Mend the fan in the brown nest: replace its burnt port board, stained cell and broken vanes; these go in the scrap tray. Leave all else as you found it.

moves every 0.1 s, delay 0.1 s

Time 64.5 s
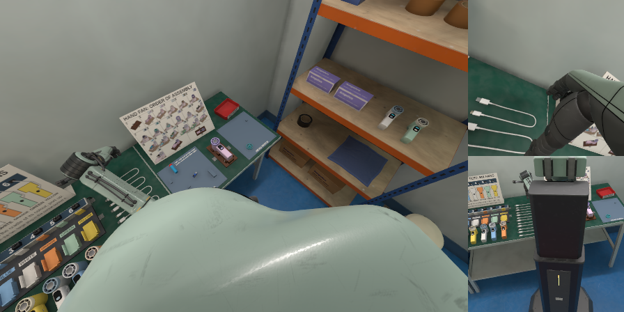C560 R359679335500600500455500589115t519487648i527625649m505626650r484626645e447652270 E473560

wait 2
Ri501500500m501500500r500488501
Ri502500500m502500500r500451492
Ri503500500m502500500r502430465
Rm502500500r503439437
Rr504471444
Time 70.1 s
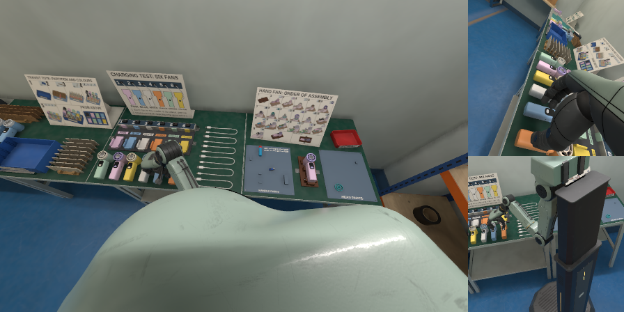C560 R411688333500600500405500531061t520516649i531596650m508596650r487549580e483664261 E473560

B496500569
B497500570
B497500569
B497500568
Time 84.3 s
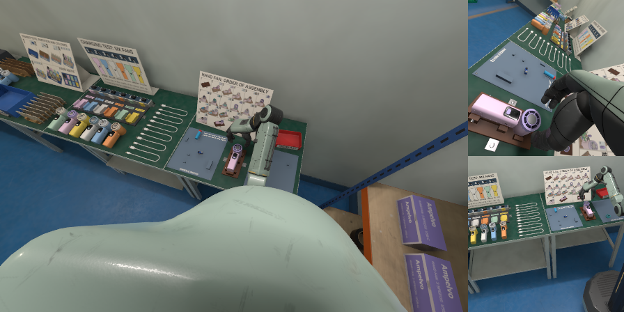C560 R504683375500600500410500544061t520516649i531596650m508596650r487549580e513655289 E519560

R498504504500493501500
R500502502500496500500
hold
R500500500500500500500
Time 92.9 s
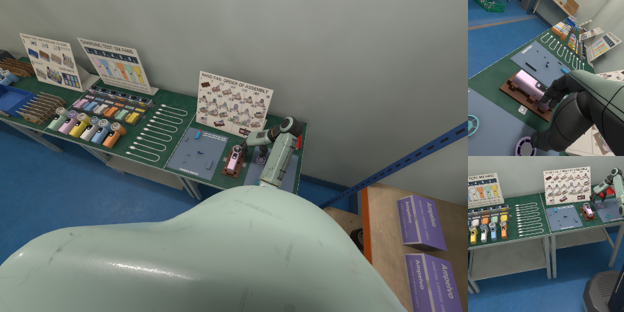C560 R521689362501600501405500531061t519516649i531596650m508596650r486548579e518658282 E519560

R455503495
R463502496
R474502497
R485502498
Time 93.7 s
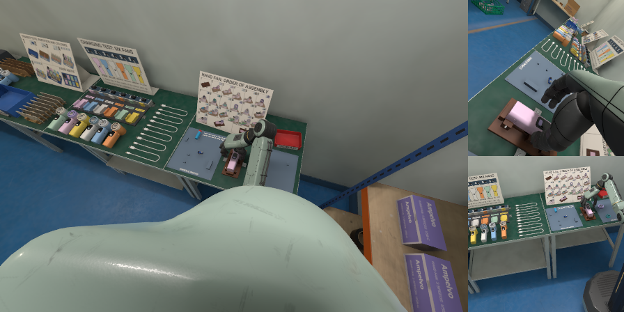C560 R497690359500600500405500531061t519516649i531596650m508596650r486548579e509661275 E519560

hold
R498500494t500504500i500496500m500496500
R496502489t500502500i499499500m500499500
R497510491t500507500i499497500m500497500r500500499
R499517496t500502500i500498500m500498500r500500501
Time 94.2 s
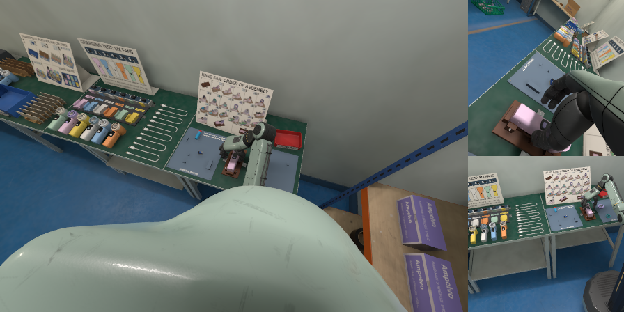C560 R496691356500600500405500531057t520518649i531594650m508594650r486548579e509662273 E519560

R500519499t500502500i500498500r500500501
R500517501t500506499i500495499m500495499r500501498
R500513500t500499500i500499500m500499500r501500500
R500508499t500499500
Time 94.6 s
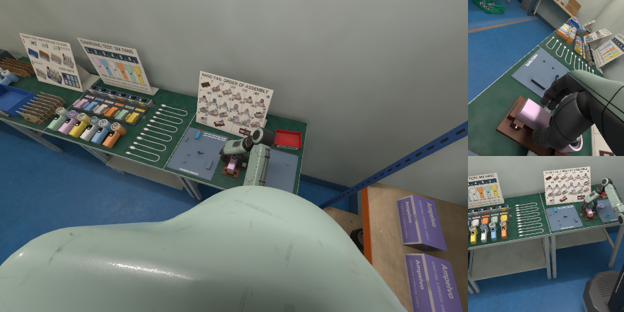C560 R496699356500600500405500531048t520523648i530590649m508591649r486549578e508662270 E519560

R500504500r500500502
hold
R500500500
hold
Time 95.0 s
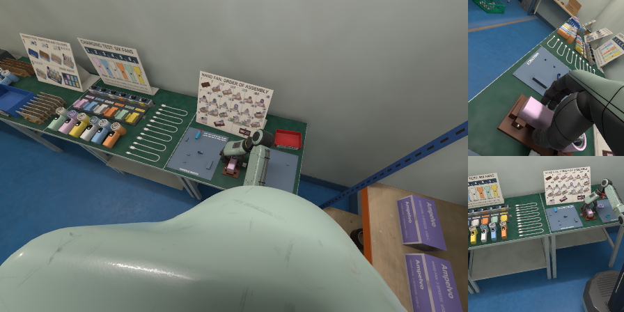C560 R496701356500600500405500531051t519521649i531591650m508591650r487549580e508663270 E519560

Rt500502500i500498500m500498500
Rt500505500i500495500m500495500
hold
Rt500505500i500495500m500495500
Rt500504500i500495500m500495500
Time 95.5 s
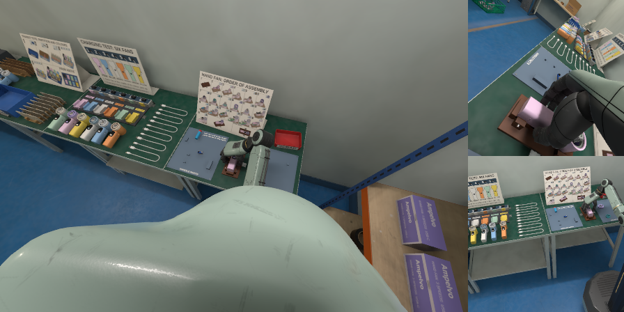C560 R496700356500600500405500531043t520525649i531587650m508587650r487549580e508663269 E519560

Rt500504500i500495500m500495500
Rt500504500i500495500m500495500
Rt500499500i500495500m500495500
Ri500495500m500495500
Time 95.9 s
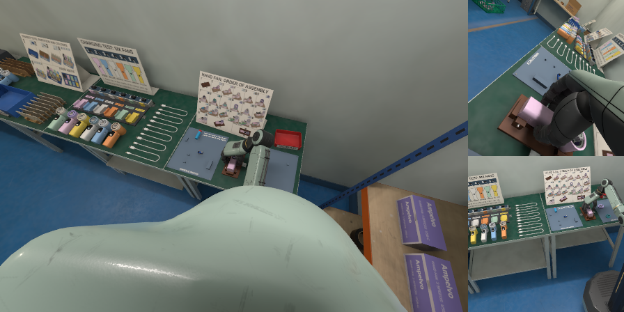C560 R496700356500600500405500531034t520528649i531581650m508581650r487549580e508663270 E519560

Rt500505499i500498499m500498499r500500499
Rt501516497i499495499m500495498r500500497
Rt502526494i499491497m499491496r500500496
Rt502527493i499489497m499489496
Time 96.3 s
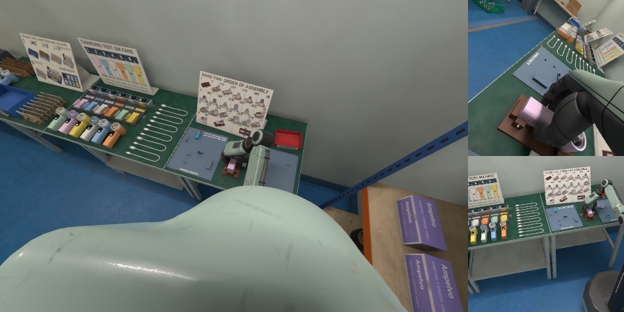C560 R496700356500600500405500531032t520529649i531580650m508580650r487549578e508663269 E519560

Rt502526492i499487496m499488495r500500497
Rm499487495r500500497
Rr500500497
Rr500500497
R499499500r500501497
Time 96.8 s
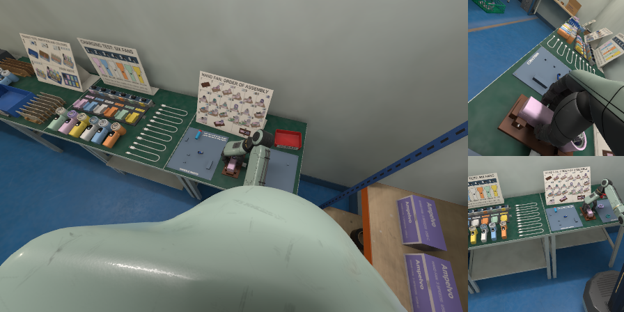C560 R496701356500600500405500531030t519530648i531579650m508579650r487549574e508663269 E519560

R499498500
R500497500i498488497r500501497
R500496500500499500500
R499494500t503526493r500501497
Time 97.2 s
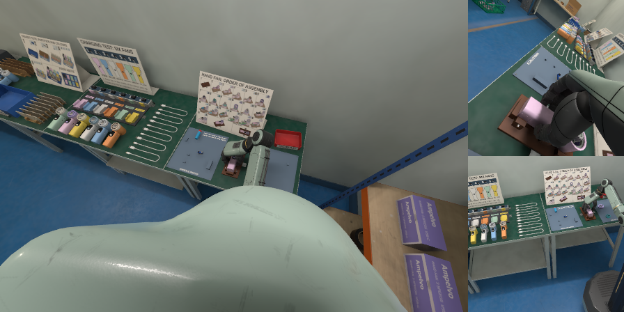C560 R496700355500600500405500531030t519530648i531579650m508579650r487550571e508663269 E519560

R500495499
R501497500
R501498500
hold
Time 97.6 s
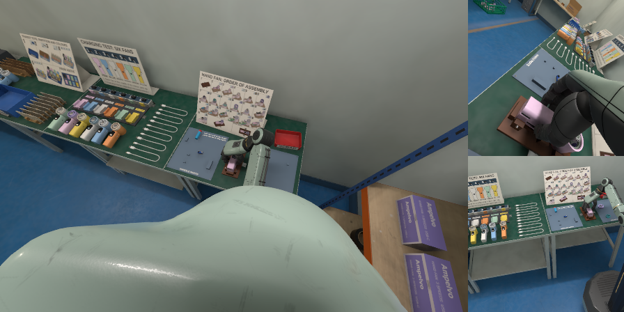C560 R496698356500600500405500531030t520530648i531579650m508579650r486551568e508662270 E519560

hold
R500492500
R500483500
R500478500
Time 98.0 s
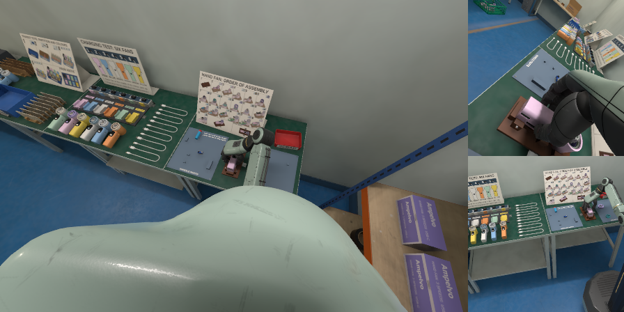C560 R496697355500600500405500530030t520530648i531579650m508579650r486551568e508662271 E519560

R502478500
R510484500501500499500
R518492499502500499500
R529496498503500499500
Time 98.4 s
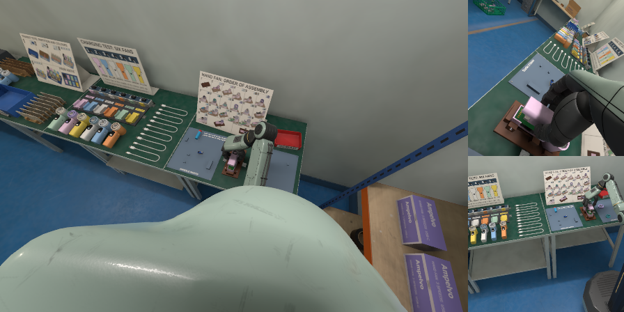C560 R498688355501600501405500531030t520530648i531579650m508579650r486551568e509662273 E519560

R539498498505500498500
R546500498506500498500
R549503497505500498500
R549507498504500498500
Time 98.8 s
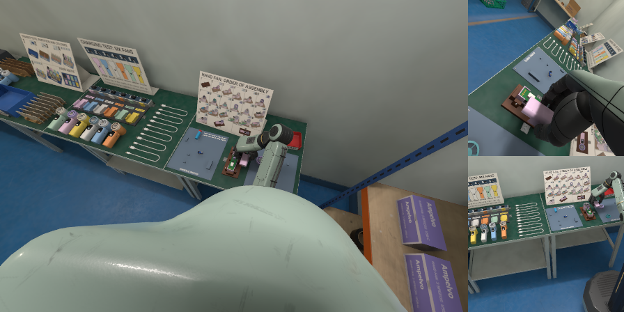C560 R515687355502600509405499531030t520530648i531579650m508579650r486551568e513661272 E519560

R548510499
R547514499499500499500
R546517500497501500500t501526493i498487496m500488496r500501500
R543520500494501501500
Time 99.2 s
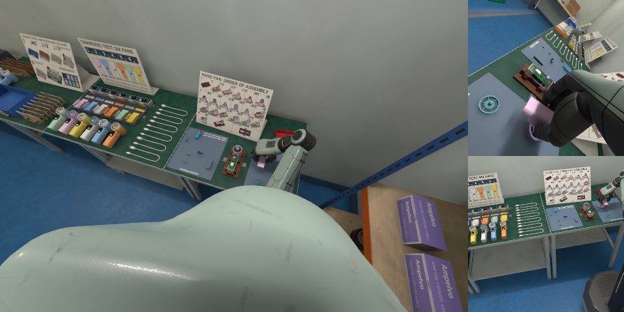C560 R536691354503599512405499530030t520530648i531579650m508579650r486551568e521660274 E519560

R540521500492500501500
R532519500493500501500
R522516500496500500500
R512516500498500499500
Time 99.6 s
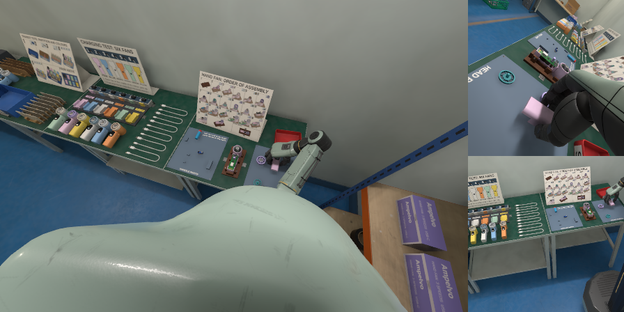C560 R554700354500600502405499531030t519530649i530579650m508579650r486552568e531654281 E519560

R504516500
R501513500
R500509500
R500505500500500500500
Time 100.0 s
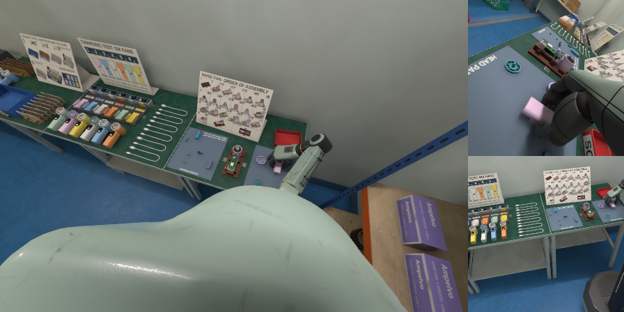C560 R557707354500600500405500531030t519530649i530579650m508579650r486552568e533653283 E519560

hold
hold
Rt502520495i499490497m500491496
Rt501507499i500497499m500497499
Rt500499500i500501500m500501500
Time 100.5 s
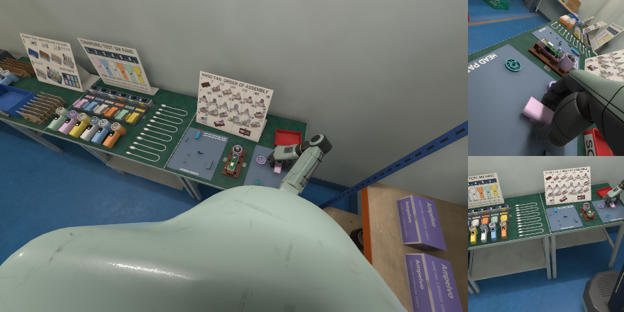C560 R557708354500600500405500531031t519529649i530580650m508580650r486552568e533653283 E519560

R499502500
Rt500499500i500501500m500501500
Rm500501500
Rt500498500i500503500m500503500
Rt500494500i500507500m500508500r500499503
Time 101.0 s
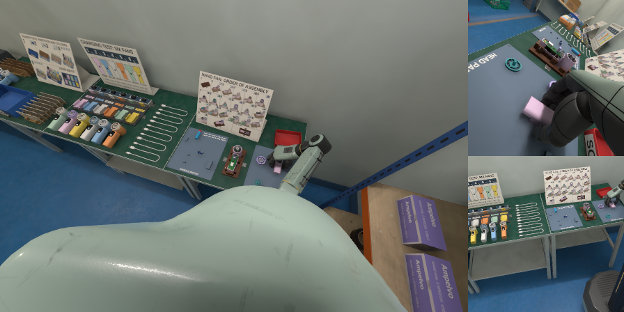C560 R557708354500600500405500531035t519527649i530581650m508582650r486552568e533653283 E519560

Rt501490500i500510500m500510500r500499506
Rt501490500r500499506
Rt501492500r500499507
Rt500498500r500499506
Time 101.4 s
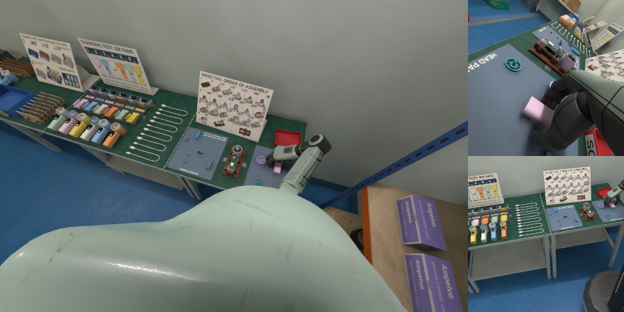C560 R557708354500600500405500531054t519518649i530591650m508591650r487550573e533653283 E519560

R500499500t500503500i501501500r500498505
R500494500
R500487500
R500481500501500500500
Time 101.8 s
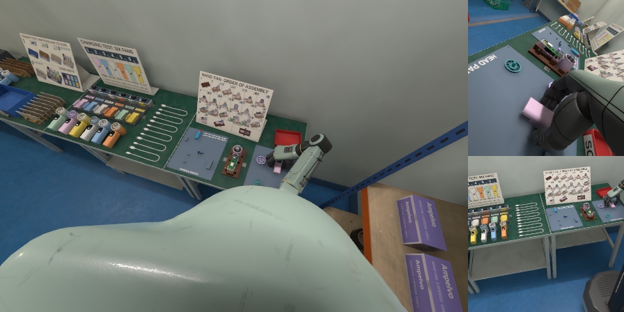C560 R557706354500600500405500531053t520519649i531592650m508592650r487548579e533653283 E519560

R499478500502500499500t500501500
R496479500505500498500
R492481501508500498500
R489480502510500497500
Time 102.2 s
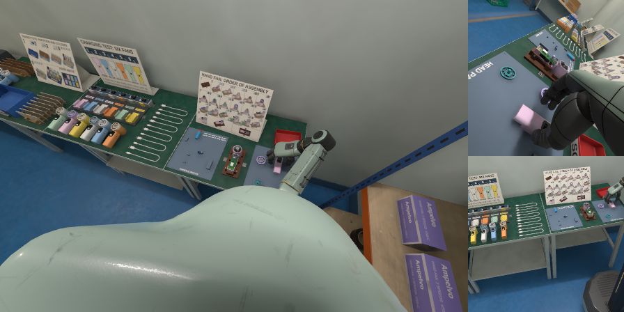C560 R556697354502600506405500531053t520520649i531592650m508592650r487548579e532654281 E519560

R486479504511500496500
R479482508508500498500
R471487512
R466492515498500501500
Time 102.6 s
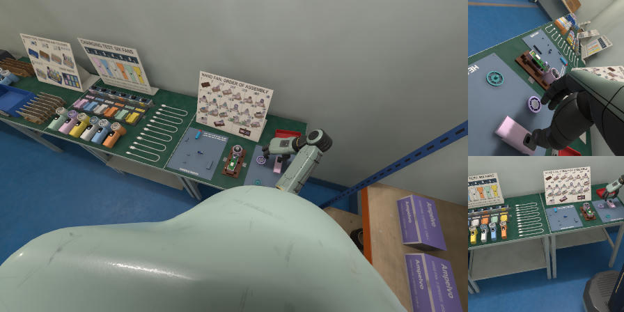C560 R548689357507598519405500531052t520520649i531592650m508592650r487548579e526658277 E519560

R464497517494500502500
R460500519491500503500
R457501521490500504500
R455501521492500504500
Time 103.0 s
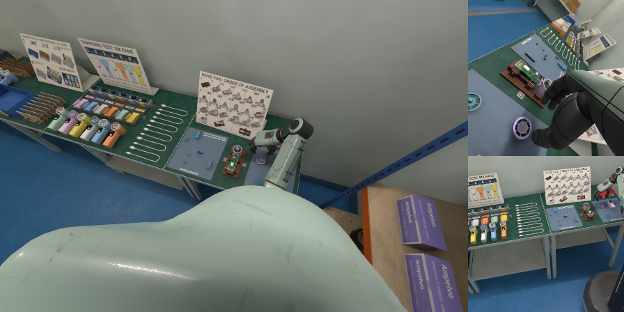C560 R531688365504600508405501531052t520520649i531592650m508592650r487548579e522657282 E519560

R454501520494500503500
R456501519497500502500
R460501518499500501500
R469501514
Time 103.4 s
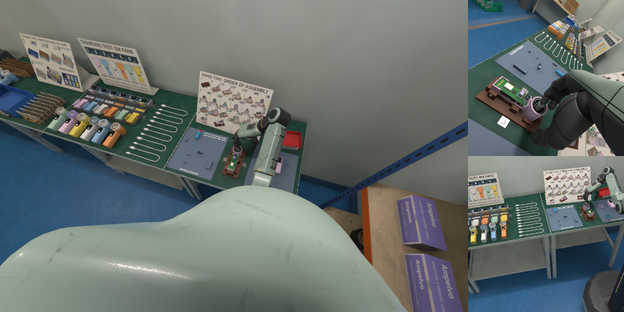C560 R511688373501600500405501531052t520520649i531592650m508592650r487548579e517654289 E519560

R480501509
R490501504
hold
hold
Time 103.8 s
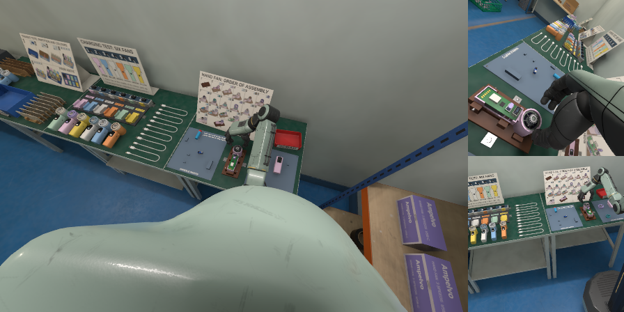C560 R503688377501600500405501531052t520520649i531592650m508592650r487548579e513654292 E519560

hold
Rt500499500i499501501m500499500
Rt499492501i497510502m499489496
Rt500480502i495520502m498470476
Rt500474500i491527499m499463452
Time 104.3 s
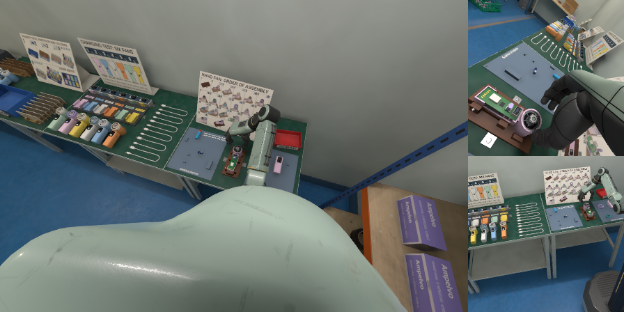C560 R503688377500600500405500531054t519519649i530595651m508589649r487548579e513654292 E519560

Rt501476498i493522497m501475453
Rt500485497i494513496m501490469
Rm501499486
Rm500499493
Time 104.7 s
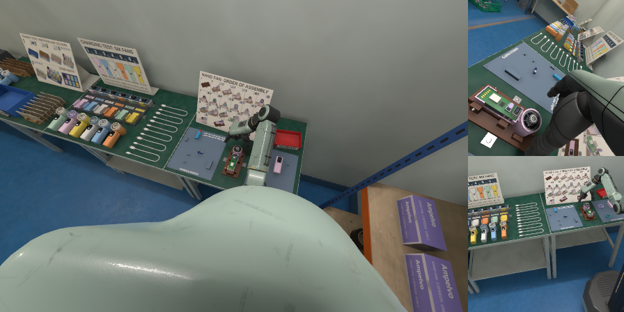C560 R503688377500600500405500531079t520490648i521623649m508553598r487548579e513654292 E519560

Ri499503499m500500495
Rt500504501i499497500
Rt500507501i499493500
Rt500510501i500489501
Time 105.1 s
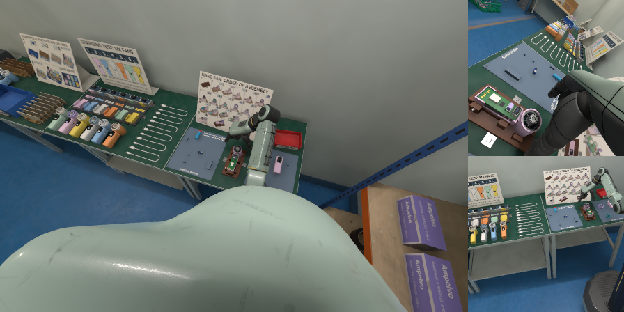C560 R503688377500600500405500531080t519488648i520622649m508553590r487548579e513654292 E519560

Rt500511500i500490500
Rt500511500i500490500
Rt500511500i500489499
Rt500510499i500489492
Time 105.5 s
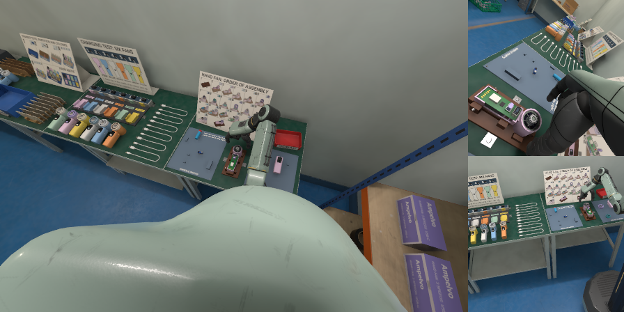C560 R503688377500600500405500531060t520502649i519608650m508553590r487548579e513654292 E519560

Rt500510494i501489487
Rt501511486i502490483
Rt502510483i503491488
Rt502508485i502491493
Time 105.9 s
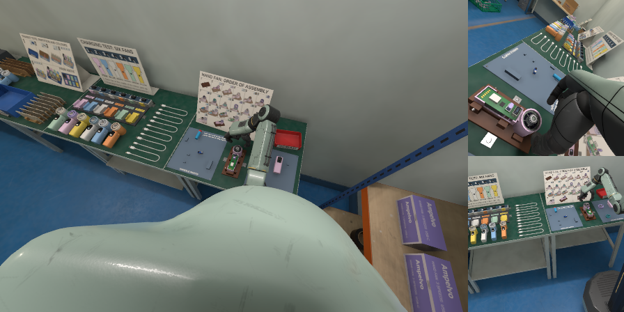C560 R503688377500600500405500531038t520516643i521592637m508553590r487548579e513654292 E519560

Rt501508492i501491498
Rt500509497i500495500
Rt500510499i500495500
Rt500507500i500497500
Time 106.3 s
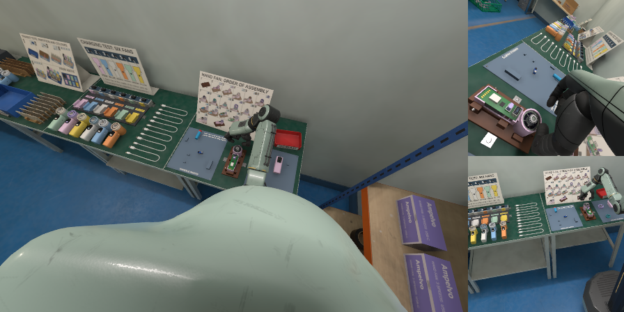C560 R503688377500600500405500531022t522526629i523582630m508553590r487548579e513654292 E519560

Rt500497500i500496499
Rt500499499i501493498m500500498r500500498
Rt500498500i500499500m501500500r500500501
Rt501503500i500501500m500500501r500500501
